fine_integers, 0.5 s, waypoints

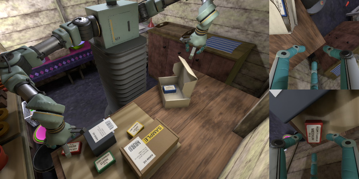R 406 -561 889, -11 -18 -98, 50 -86 10, 75, tips 0 -46 146, 39 23 146, -40 23 146. L 439 283 1036, -22 22 -95, -97 6 24, 57, tips 0 37 147, 31 -18 146, -32 -18 146. Base. Camera 809 -439 1435, -60 42 -68, 62 78 -6
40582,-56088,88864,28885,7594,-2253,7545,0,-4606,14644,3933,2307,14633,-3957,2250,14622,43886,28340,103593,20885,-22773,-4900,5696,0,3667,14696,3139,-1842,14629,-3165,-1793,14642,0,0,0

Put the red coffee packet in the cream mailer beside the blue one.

40525,-55910,84834,28801,7738,-2189,7061,0,-4363,14642,3756,2195,14638,-3763,2149,14724,43861,28403,103588,20835,-22734,-4857,5741,0,3743,14633,3161,-1866,14634,-3180,-1778,14699,13,21,-7
